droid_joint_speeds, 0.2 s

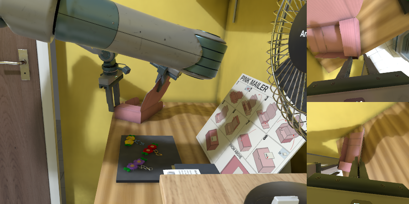R joints 68 48 -69 85 -98 58 37, 765 -269 155, 42 41 -81, 2 -90 -44, 3. L joints 90 -5 -118 67 -93 62 -11, 696 -88 58, 23 4 -97, -97 -5 -23, 44. Torso joints 749. Base. Camera -209 -675 416, 88 38 -30, 41 -91 5

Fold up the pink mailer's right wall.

[0.00, 0.01, 0.00, 0.05, -0.03, 0.00, 0.04, 1.00, 0.17, 0.16, 0.03, 0.36, -0.01, 0.04, 0.16, 0.66, 0.000, 0.000, 0.000, 0.00]
